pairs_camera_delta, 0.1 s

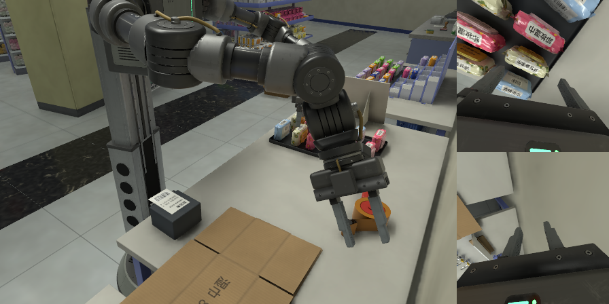R 223 137 516, 26 96 -10, 81 -27 -52, 43. L 326 -150 1446, -1 87 49, -33 47 -82, 110. Base. Camera 1494, 0 -87 -49

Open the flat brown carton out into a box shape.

R: position x=+0 y=+0 z=+0 | L: position x=+0 y=+0 z=+0 rotation rx=+0.0 ry=+0.0 rz=-0.1 | base forward=+21 left=-1 turn_left=-6.9
